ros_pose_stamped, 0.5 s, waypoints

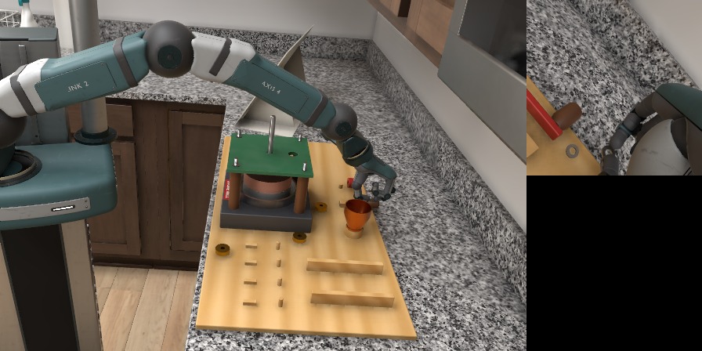R 171 752 974, 3 0 -100, 13 99 1, 3, tips 18 33 106, 19 58 108, 6 44 65. Base. Camera 980 180 1556, -82 31 -49, 31 95 8
pose: {position: {x: 0.1709, y: 0.7523, z: 0.9736}, orientation: {x: 0.065, y: 0.998, z: 0.003, w: 0.013}}
gripper: {position: 0.0030}
thumb: {thumb_x: 0.0177, thumb_y: 0.0335, thumb_z: 0.1062}
index: {index_x: 0.0187, index_y: 0.0584, index_z: 0.1082}
middle: {middle_x: 0.0063, middle_y: 0.0444, middle_z: 0.0648}
base: {forward: 0.0000, left: 0.0000, turn_left: 0.000}

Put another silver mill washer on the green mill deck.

pose: {position: {x: 0.1648, y: 0.6867, z: 1.0752}, orientation: {x: 0.067, y: 0.998, z: 0.001, w: 0.012}}
gripper: {position: 0.0000}
thumb: {thumb_x: 0.0178, thumb_y: 0.0357, thumb_z: 0.1047}
index: {index_x: 0.0193, index_y: 0.0544, index_z: 0.1063}
middle: {middle_x: 0.0064, middle_y: 0.0446, middle_z: 0.0648}
